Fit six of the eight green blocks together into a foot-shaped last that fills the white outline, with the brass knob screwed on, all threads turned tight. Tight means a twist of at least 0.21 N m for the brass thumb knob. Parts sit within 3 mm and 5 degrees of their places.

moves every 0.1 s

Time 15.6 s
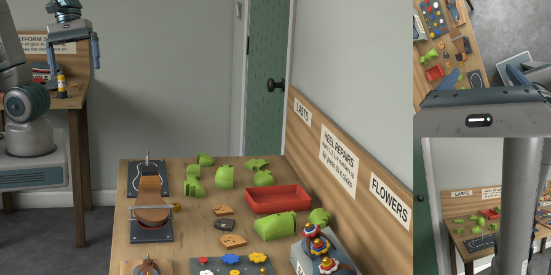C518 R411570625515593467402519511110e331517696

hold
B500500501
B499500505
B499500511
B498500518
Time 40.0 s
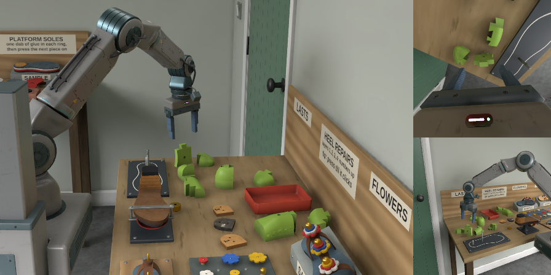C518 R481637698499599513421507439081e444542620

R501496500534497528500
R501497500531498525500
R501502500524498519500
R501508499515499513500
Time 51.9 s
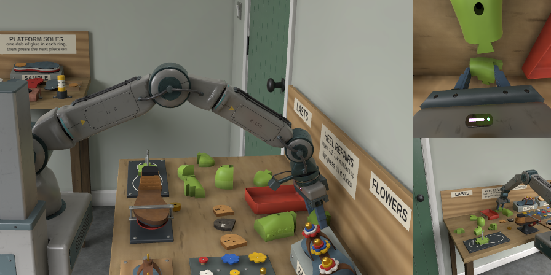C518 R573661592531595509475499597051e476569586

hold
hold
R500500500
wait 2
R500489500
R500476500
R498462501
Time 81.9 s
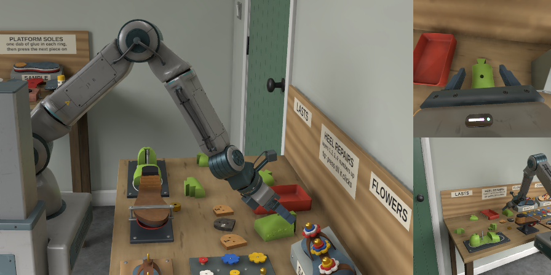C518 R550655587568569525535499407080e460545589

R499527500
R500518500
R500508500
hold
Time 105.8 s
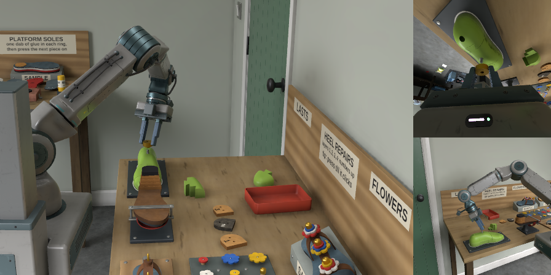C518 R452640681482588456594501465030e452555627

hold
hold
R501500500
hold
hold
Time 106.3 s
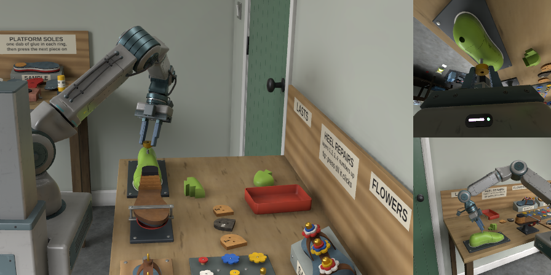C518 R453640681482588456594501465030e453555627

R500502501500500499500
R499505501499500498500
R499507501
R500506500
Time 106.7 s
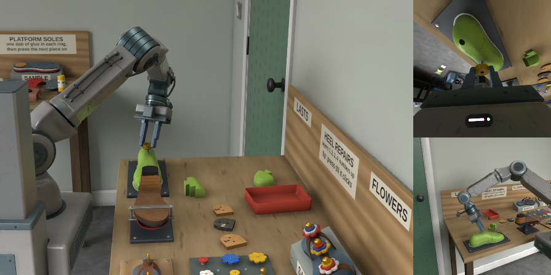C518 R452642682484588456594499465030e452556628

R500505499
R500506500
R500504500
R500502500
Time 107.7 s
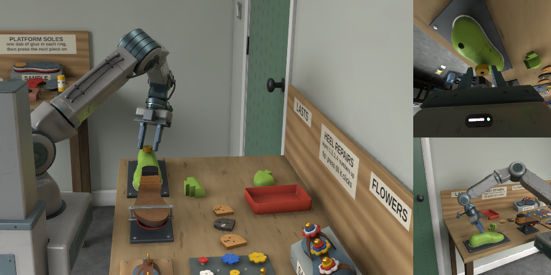C518 R452645682484588456594499465042e453557628

R500500500507500497500
R500499500509500497500
R500500501509500497500
R500501501509500497500
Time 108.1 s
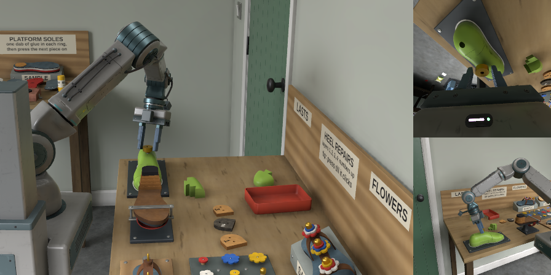C518 R453645682488594468594500465042e452552623

R499501501510500497500
R500500501510500497500
R500500500509500497500
R500500501509500497500
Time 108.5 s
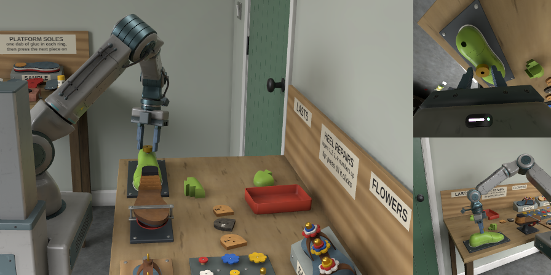C518 R452645682493598481594500465042e451546617

R500501501510500497500
R500500501510500497500
R500500500509500497500
R500500501508500497500
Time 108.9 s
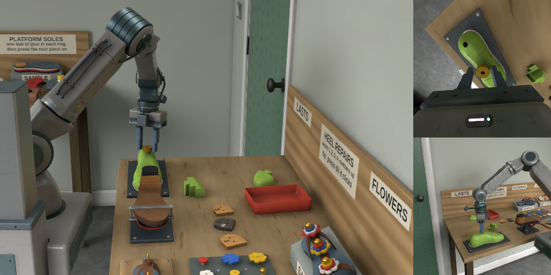C518 R452646682497600495594501465042e449541612

R500500501507500497500
R500499501505500499500
R500500500502500500500
hold
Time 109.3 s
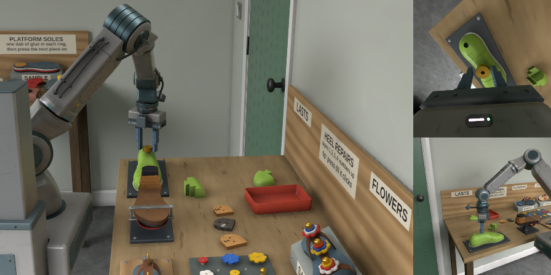C518 R453645683499600501594501465042e448539609

R500500500500500500476
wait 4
R498500500
R499501500
hold
hold
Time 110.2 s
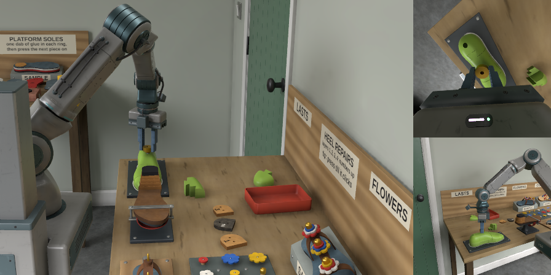C518 R453646682499600501594501465030e448539609

R499501500499522500500
R498501500499545500500
R498501500499554501500e485492508
R498501500499554501500
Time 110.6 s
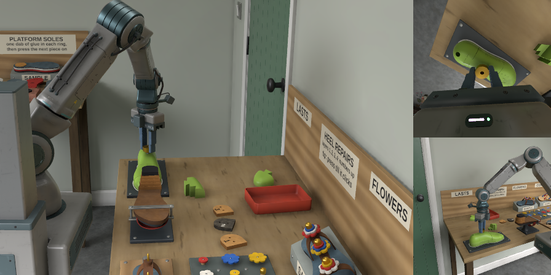C518 R453646682500600501564501423030e443536611

R498501500499554501500
R498501500499555501500
R498502500499555501500
R498502501499555501500
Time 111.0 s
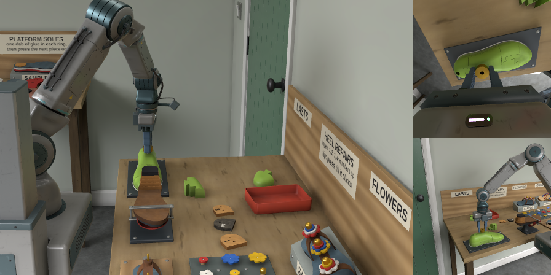C518 R453646682500600501489501401030e436533615

R498502501499555501500
R498502501499554501500
R498502501499554501500
R498501501499555501500
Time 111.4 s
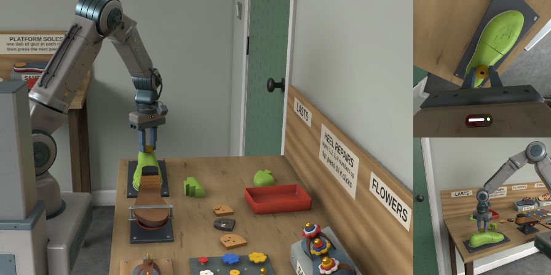C518 R453646682500600501421501439030e429531619

R499501501500555501500
R499501501500555501500e490499507
R499501501500555501500
R499501501500555501500
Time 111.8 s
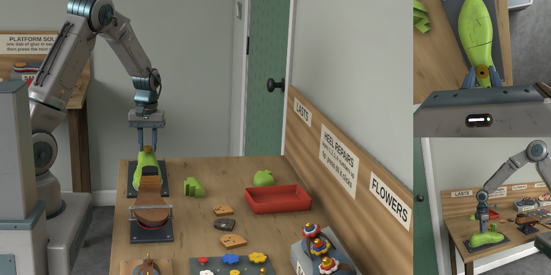C518 R453646682500600501401500516030e423530622

R499501501500554501500
R499501501500554501500
R499501501500555501500
R500501501500555501500
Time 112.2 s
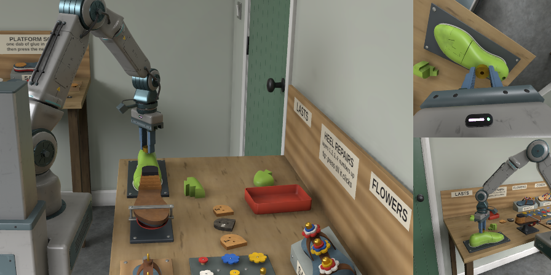C518 R453646682500600500443500582030e417530626

R500501501500554501500
R500501501500554501500
R500501500500554501500
R500501500500554500500e490501506
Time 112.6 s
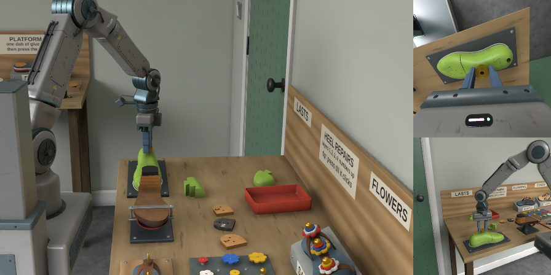C518 R452646683499600500520500598030e412531630

R500501500500555500500
R500501500500555500500
R500501500500554500500
R500501499500554500500
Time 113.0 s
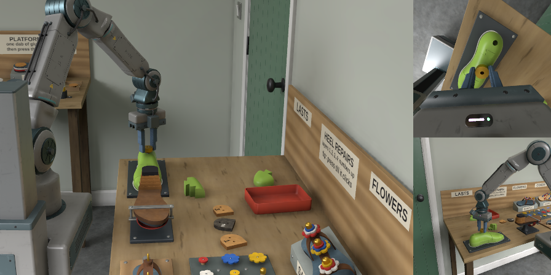C518 R452646683499600500585500553030e407531633

R500501499500554500500
R500501499500554500500
R500501499500554500500
R500500499499551500500
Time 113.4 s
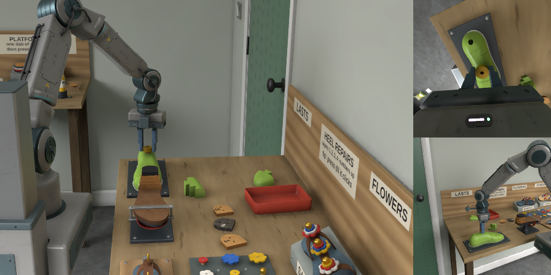C518 R453646683499600501597501476030e400533637

R500500499499532500500
R500500499500512500500
hold
hold
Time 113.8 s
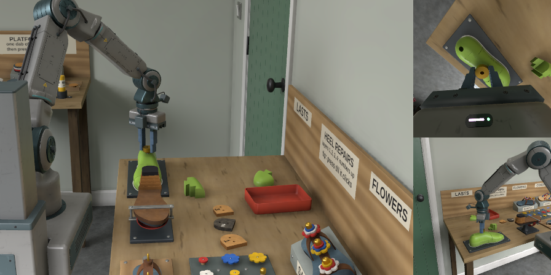C518 R453646683499600501586501449030e398534639

R500500499500499500512
hold
hold
hold
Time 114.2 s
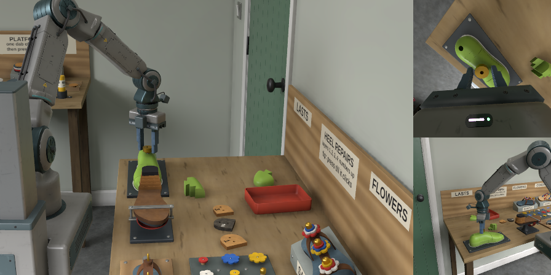C518 R453646682499600501586501449042e398534639

R500500500500488500500
R500500500500466500500
R500500500500451500500e516494489
R500500500500447500500
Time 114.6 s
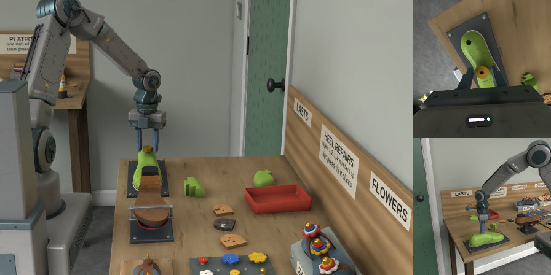C518 R453646682499600500599501489042e402533637

R500500500500446500500
R499500500500446500500
R499500500500446500500
R500500500500446500500
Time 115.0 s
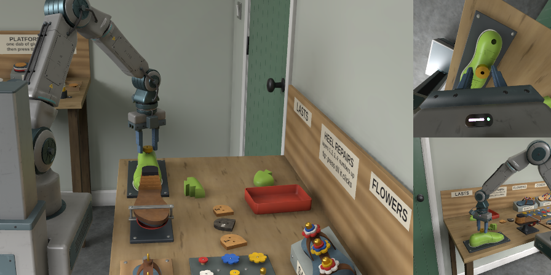C518 R452646682500600500577500564042e407531632

R500500501500446500500
R500500501500446501500
R500500500500446501500
R500500499501446500500
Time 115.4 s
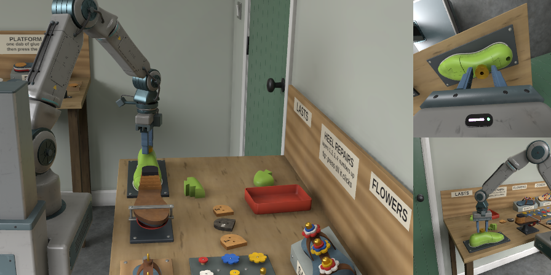C518 R453646683499600500507500600042e413531629

R500500500501446500500
R500500500500446500500
R500500500500446500500
R499500500500446500500
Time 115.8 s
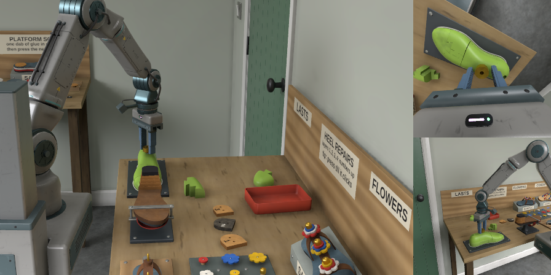C518 R453646683499600500433499574042e418530626

R500500500500446500500
R500500500500445500500e517501490
R500500500501445500500
R500500500501446500500
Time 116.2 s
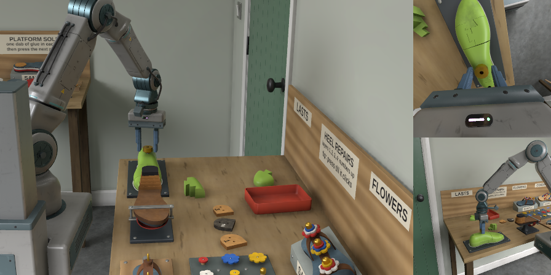C518 R453646682500600500400500502042e425531622

R499500500500446500500
R500500500500446500500
R501500500501446500500
R500500500501446500500
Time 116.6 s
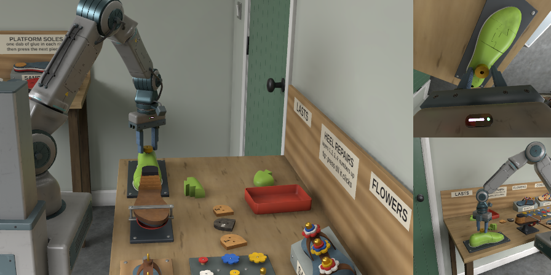C518 R453646683499600500429500429042e431532618

R499500500501446500500
R500500500500446500500
R500499500501446499500
R500500500501446500500
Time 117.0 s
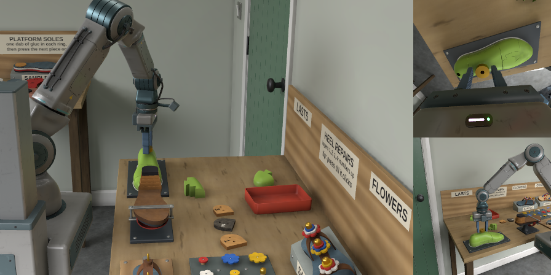C518 R453646683499600500502500400042e437534615

R500500500501446500500
R500500500501446500500
R500500500501446499500
R500500500500446499500
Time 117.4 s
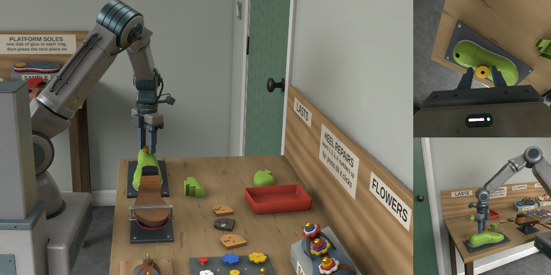C518 R453646682499600501574501433042e444537611

R500500500500458500500
R500500500500480500500e510506495
R500500500501495500500
R500500500
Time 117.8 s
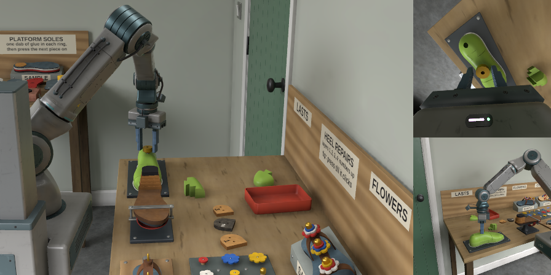C518 R453646682500600501594501465042e449540609

hold
R499500500500500500476
hold
hold
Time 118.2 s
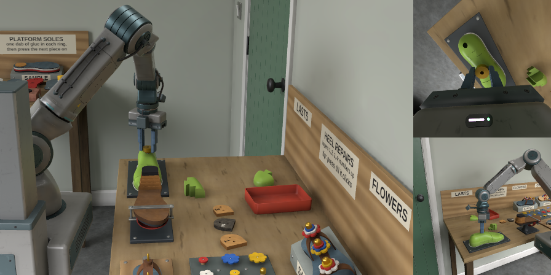C518 R453646682500600501594501465031e449540609

hold
R499500500499512501500
R499500500499534501500
R499500500499549500500
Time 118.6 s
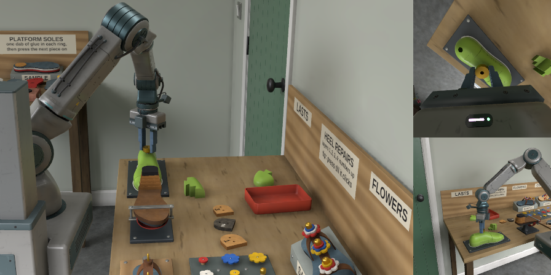C518 R453646682500600500578501437031e447538610

R499500500499554500500
R498500500499554501500
R498500500500554501500
R498500500499555501500
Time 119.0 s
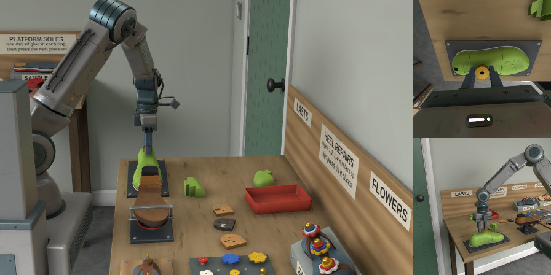C518 R453646682500600501509501400031e439534614

R498500500499555501500
R499500501499554501500
R499500501499554500500
R499500501499554500500
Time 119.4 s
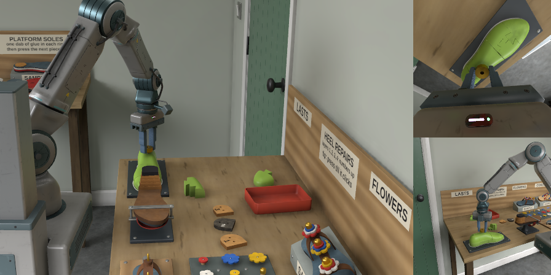C518 R453646682500600500434500425031e432532618

R499500501499554501500
R499500501500555501500
R499500501500555501500e489499507
R499500501499554501500
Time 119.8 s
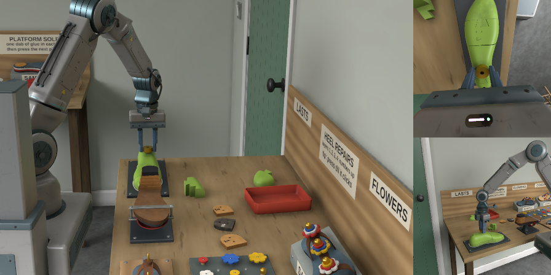C518 R453646682500600501400500496031e426531621

R499500501499554501500
R499500501500554501500
R499500501500555501500
R499500501500555501500
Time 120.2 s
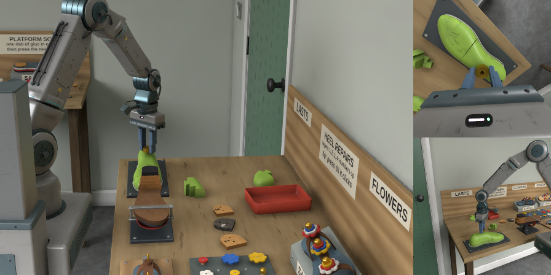C518 R453646682500600500428500569031e420530625

R499500501500554500500
R500500500500554500500
R500500500500554501500
R500500500500554501500e491501507
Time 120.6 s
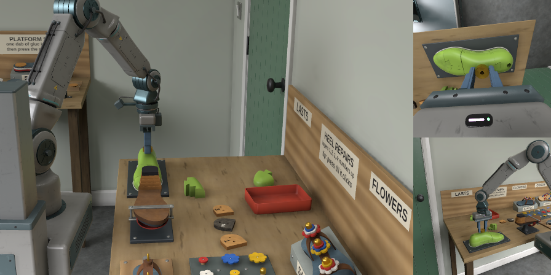C518 R452646682499600500500500600031e414530628

R500500500500554500500
R500500500500555500500
R500500500500555500500
R500500500499554500500
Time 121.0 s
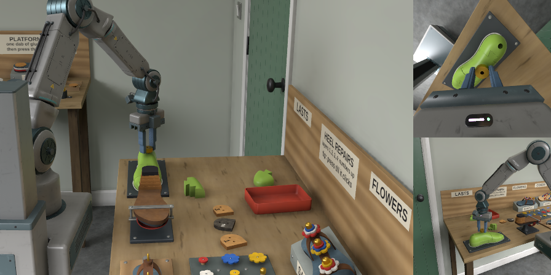C518 R452646683499600501572500569031e409531632

R500500500499554500500
R500500500500554500500
R500499499500554500500e488503507
R500499499500554500500
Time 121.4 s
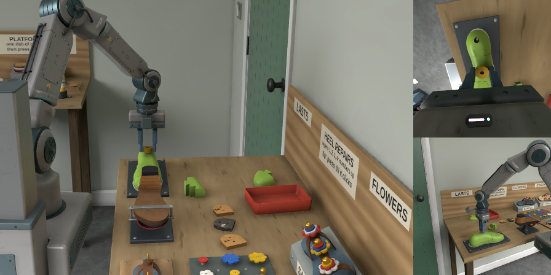C518 R453646683500600501600500496031e403532636

R500499499500554500500
R500499499500542500500
R500499499500521500500
hold
